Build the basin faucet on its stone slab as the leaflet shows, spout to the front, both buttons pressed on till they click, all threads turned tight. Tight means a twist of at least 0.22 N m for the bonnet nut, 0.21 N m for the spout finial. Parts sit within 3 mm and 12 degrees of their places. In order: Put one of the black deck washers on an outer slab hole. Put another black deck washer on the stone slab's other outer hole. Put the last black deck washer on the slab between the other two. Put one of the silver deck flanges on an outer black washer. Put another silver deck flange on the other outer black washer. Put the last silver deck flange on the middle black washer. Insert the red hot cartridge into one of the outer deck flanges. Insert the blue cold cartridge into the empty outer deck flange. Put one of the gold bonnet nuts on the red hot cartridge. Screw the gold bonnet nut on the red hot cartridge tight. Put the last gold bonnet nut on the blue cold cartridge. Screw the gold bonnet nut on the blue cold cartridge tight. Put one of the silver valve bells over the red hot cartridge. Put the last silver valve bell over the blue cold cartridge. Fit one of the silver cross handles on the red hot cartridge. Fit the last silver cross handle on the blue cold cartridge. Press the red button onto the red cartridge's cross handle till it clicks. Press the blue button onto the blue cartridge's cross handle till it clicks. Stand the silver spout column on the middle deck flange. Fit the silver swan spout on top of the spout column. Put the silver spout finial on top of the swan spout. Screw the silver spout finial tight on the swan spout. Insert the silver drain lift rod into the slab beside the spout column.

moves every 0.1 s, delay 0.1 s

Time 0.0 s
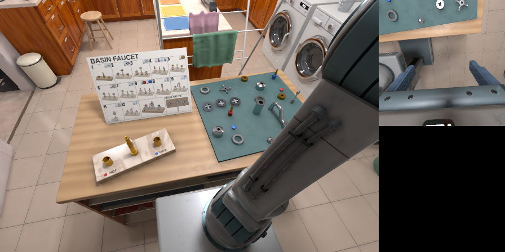C553 R620585330499600499598501519110e547517283

hold
B499500503
B496500509
B492500520
B488500531
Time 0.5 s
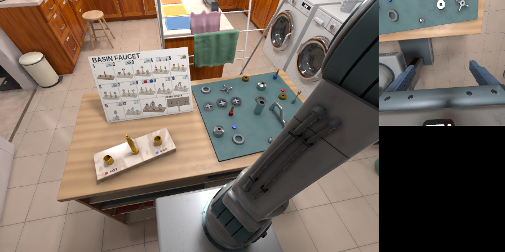C553 R620585330499600499598501519110e547517283

B485499540
R499500501 B481499548
B478499556
B475499562
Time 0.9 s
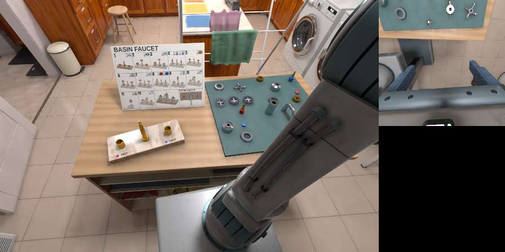C553 R619585331499600499598501519110e547517284

B473498569
B471498574
B469498578
B468497580
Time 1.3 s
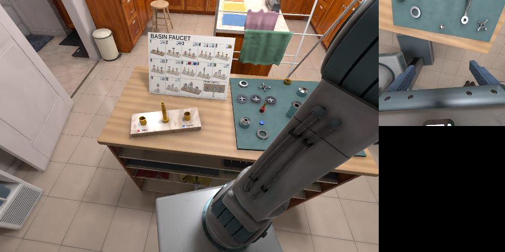C553 R619585331499600499598501519110e547517284

B467497583
B467497583
B468497580
R500500500 B469497579
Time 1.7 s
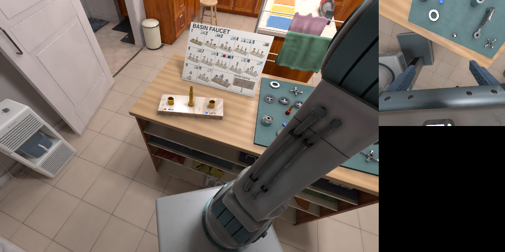C553 R619585331499600499598501519110e547517284

B469497576
B471498571
B473498565
B476498560
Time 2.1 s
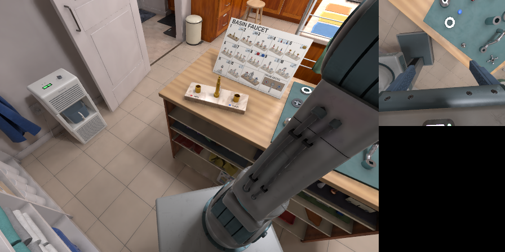C553 R619585331499600499598501519110e547517285

B479498554
B482499545
R501500500 B485499535
B489499527
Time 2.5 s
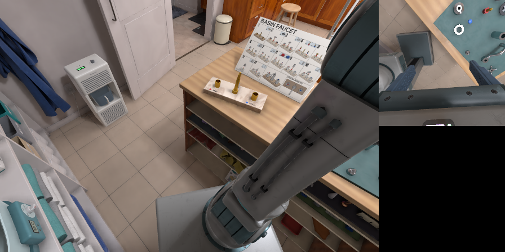C553 R619585331499600499598501519110e547517284

B493499519
B497499510
R500500500 B499499500
B500499491
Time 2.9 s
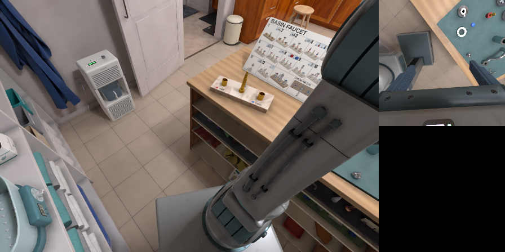C553 R620585331499600499598501519110e547517283

B499499480
B498499470
R501500499 B498499461
B497499454
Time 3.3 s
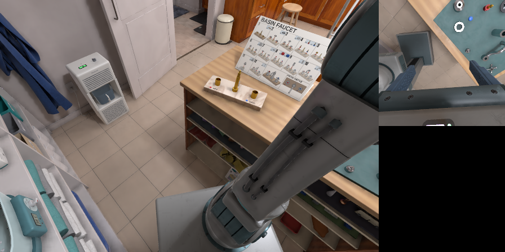C553 R620585331499600499598501519110e546517283

B497499447
B496499440
B496499432
R501500500 B495500427
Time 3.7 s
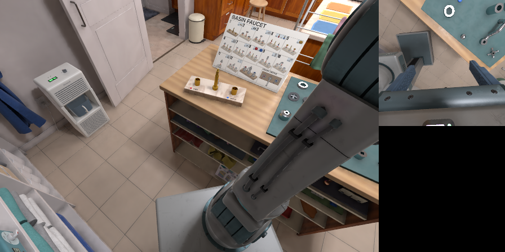C553 R620585330499600499598501519110e546517283

R501500499 B495500422
B494500419
B494500416
B494500414
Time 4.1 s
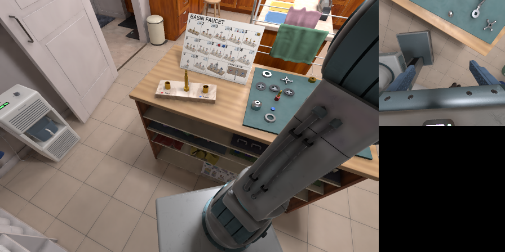C553 R620585330499600499598501519110e546517284

B494500412
B494500413
B494500415
B495499418
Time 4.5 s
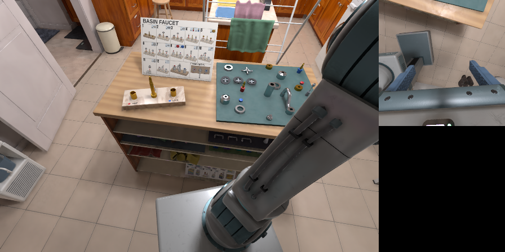C553 R620585330499600499598501519110e546517284

B495499421
B495499425
B494499431
B495499437
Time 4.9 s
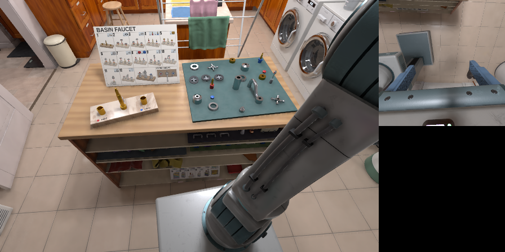C553 R620585330499600499598501519110e547517283

B496499443
B496499451
R499500501 B497499461
B497499469
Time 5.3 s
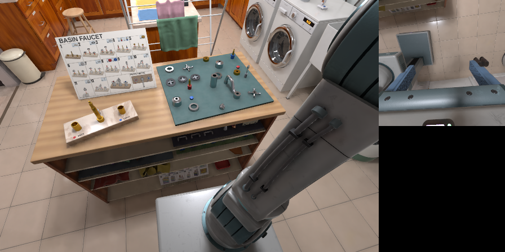C553 R620585330499600499598501519110e546517283

B498499478
B499499488
B502499497
R499500501 B510499505
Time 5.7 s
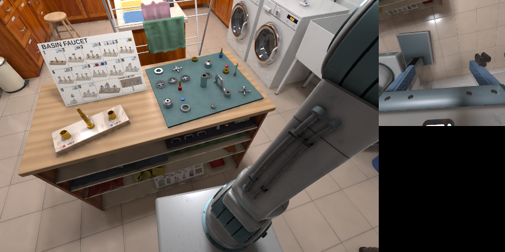C553 R620585330499600500598501519110e547517283

B524499512
B538500520
B550501530
R499500502 B557502532
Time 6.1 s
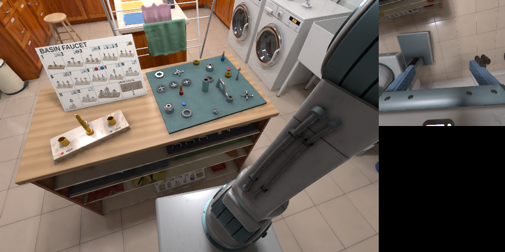C553 R620585331499600500598501519110e547517280

B561502531
B561503530
B557503528
B548503524
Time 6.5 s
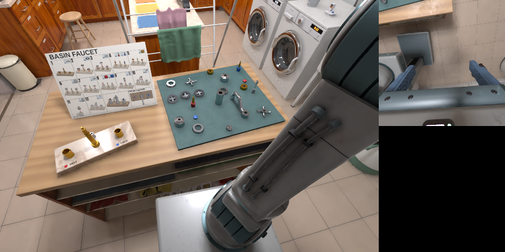C553 R619585331499600499598501519110e547517280

B537502516
B523502510
B510502505
hold
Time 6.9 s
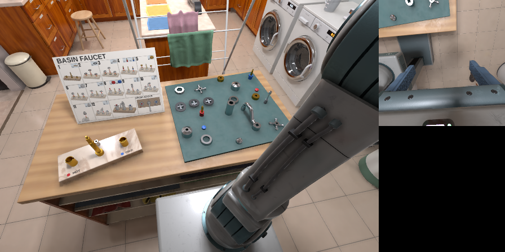C553 R620585330499600499598501519110e547517282

hold
hold
hold
hold
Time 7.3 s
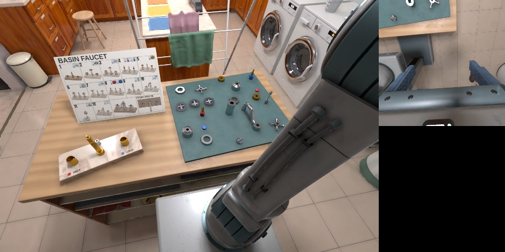C553 R620585331499600499598501519110e547517283

hold
hold
R498501501 B500500500
R490504507500497500500
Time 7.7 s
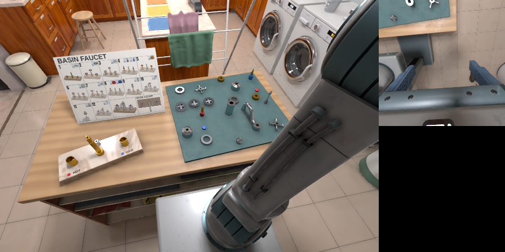C553 R619585331499600499598501519110e547517283

R480508515500494500500
R468514523500492500500
R460517527500490500462
R456518530500489500500
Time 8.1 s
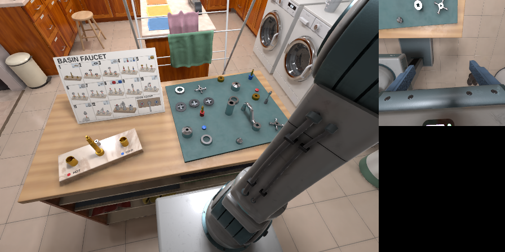C553 R607590339499600499595501530092e542516282

R456519531500488500500
R456519531500488500500
R456519531501488500500
R456519531501488500500
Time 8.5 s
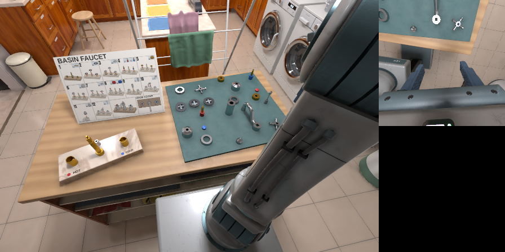C553 R590597351500600499590500544072e540516282

R456519531500488501500
R456519531500489501500
R455519531500489500500
R455518531501488500500
